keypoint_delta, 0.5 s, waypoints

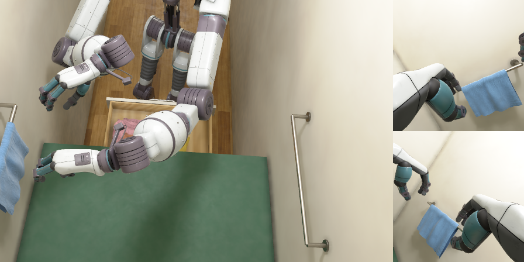R -322 1039 605, -52 75 -42, -63 -66 -40, 44, tips 21 26 153, 30 90 155, 6 90 155. L -295 1031 373, -58 81 -8, 78 58 21, 44, tips 21 -25 153, 30 -90 154, 6 -90 154. Base. Camera 2385, 10 88 46, 99 -11 0

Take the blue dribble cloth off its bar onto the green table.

R504496506495496498501502502t500500500m500500500 L504496506495497498502501500t500500500m500500500 B518501483
